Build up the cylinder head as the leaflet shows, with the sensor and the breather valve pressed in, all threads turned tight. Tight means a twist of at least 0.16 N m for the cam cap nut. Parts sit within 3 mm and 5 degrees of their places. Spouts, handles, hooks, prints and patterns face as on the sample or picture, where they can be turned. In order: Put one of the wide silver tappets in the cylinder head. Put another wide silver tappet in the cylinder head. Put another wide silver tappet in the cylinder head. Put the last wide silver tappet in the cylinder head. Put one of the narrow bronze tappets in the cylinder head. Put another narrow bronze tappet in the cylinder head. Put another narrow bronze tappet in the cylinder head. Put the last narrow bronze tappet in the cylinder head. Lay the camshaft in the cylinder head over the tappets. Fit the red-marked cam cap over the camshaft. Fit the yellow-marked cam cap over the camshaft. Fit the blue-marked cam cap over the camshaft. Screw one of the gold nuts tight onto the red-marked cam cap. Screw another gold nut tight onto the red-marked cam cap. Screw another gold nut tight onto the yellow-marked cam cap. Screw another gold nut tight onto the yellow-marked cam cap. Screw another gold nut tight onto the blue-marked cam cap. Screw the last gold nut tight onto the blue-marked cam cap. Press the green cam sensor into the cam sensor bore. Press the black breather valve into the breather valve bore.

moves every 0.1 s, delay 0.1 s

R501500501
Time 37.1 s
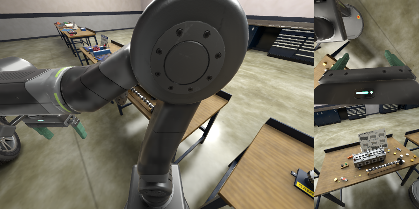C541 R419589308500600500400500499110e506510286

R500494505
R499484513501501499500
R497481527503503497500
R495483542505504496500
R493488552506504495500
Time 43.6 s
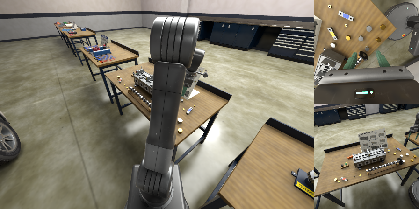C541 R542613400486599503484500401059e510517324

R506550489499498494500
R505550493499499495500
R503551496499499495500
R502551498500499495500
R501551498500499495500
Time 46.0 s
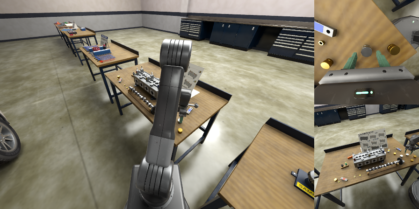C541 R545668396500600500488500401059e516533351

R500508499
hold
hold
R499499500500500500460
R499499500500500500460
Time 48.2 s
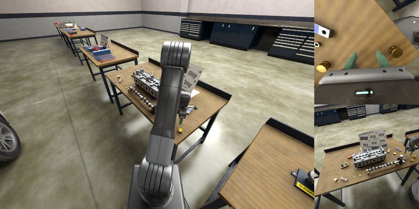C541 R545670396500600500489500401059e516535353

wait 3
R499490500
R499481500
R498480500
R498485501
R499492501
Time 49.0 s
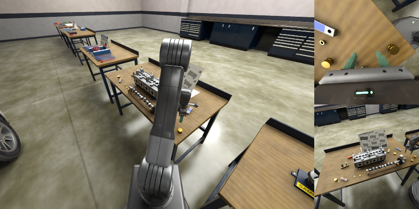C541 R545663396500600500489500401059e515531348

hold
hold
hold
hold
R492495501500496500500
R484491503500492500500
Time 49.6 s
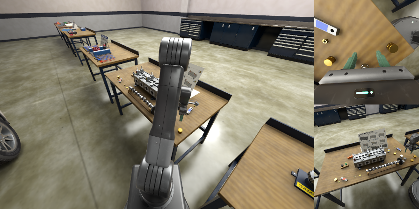C541 R543662397500600500491500400059e513530348

R479492504500488500500
R476496505500484500500
R475498506500483500500
R476499506500483500500
R476500505500483500500
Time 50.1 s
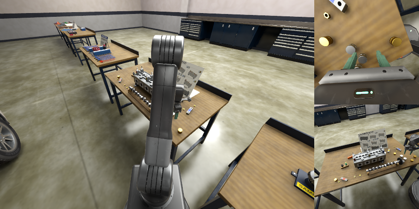C541 R531660401500600500520499402059e507529347

R476502505501484501500
R480505504501487501500
R486507503500491500500
R492505501
R497501500
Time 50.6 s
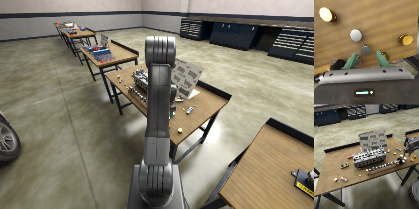C541 R522662403500600500540500408059e502530350

hold
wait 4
R501500499
hold
hold
hold
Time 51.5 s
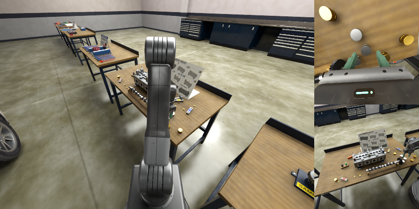C541 R522662403500600500540500408059e502530350

R499508500
R499517500
R499518500
R500514499
R500508499
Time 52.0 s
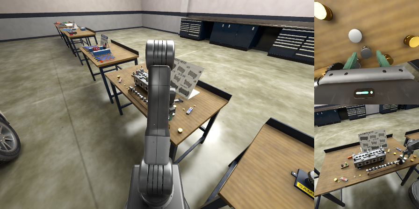C541 R522670403500600500540500408059e502534355

hold
hold
R500499499500500500460
R500499499500500500460
R500499500500500500460
R500499500500500500460
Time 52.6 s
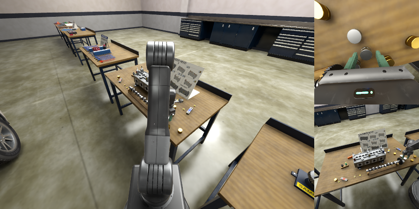C541 R522670403500600500540500408037e502535355

R500500499500500500463
hold
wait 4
R500487499
R500473499
R499459499
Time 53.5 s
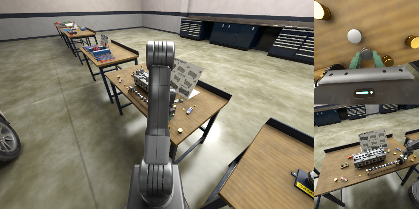C541 R522667403500600500540500408036e502532351

R499450499
R500447499
R500449499
R500458500
R500469500
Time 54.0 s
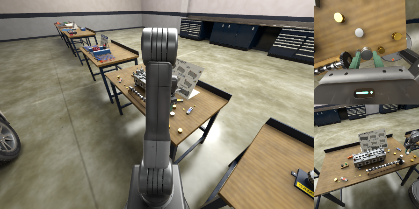C541 R522640403500600500540500408036e501521335

R500483499
hold
hold
hold
hold
hold
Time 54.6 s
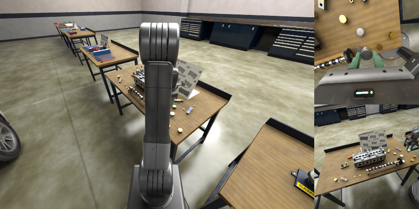C541 R522634403500600499540500408036e501520332

B503502500
B509506500
R499499500 B515510500
B521514500
B527518500
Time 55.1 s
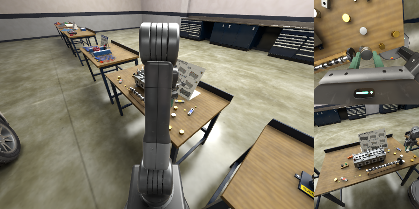C541 R522634403500600500540500408036e500520333

B533522500
B537526500
B541528500
B546531500
B550533500
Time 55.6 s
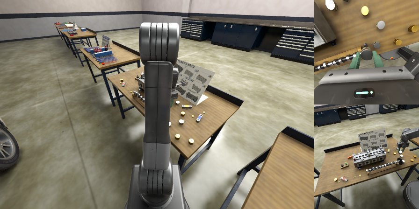C541 R522634404500600500540500408036e500520333

B553536499
B555537499
B556538500
B557539500
B558540500
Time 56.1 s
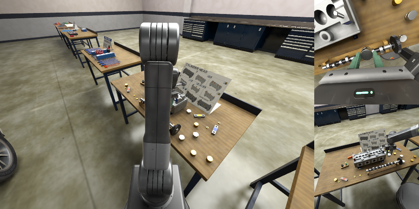C541 R522634403500600500540500408036e501520333

B558540500
B558539500
B556537500
B554536500
B551535500
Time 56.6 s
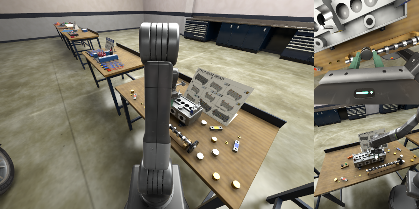C541 R522634403500600499540499408036e501520332

B548532500
B544529500
B539527499
B534524499
B530520500
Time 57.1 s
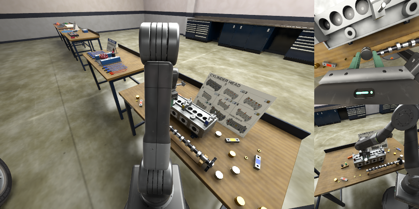C541 R522634403500600499540499408036e501520332

B524516501
B518512500
B512508500
B506504500
hold
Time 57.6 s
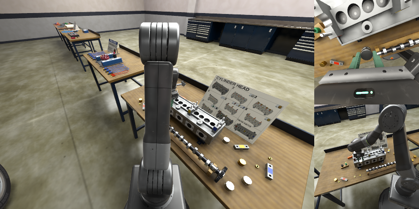C541 R522634403500600499540499408036e501520332

hold
hold
hold
R508494505
R518490511
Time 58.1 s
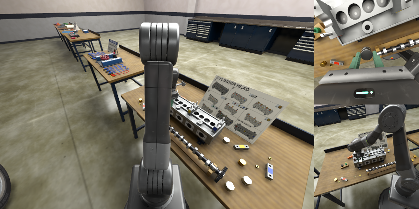C541 R523633404500600500540500408036e501520333

R529494519
R537499525
R540504527
R537508525
R526512518
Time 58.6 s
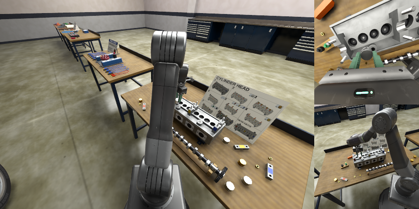C541 R542634417500600499540499408036e510528345

R515513510
R506508504
hold
hold
hold
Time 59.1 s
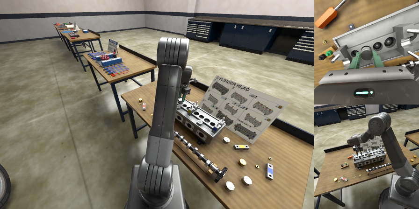C541 R547638420500600500540500408036e513531349

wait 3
R499499498
hold
R499498499
hold
hold
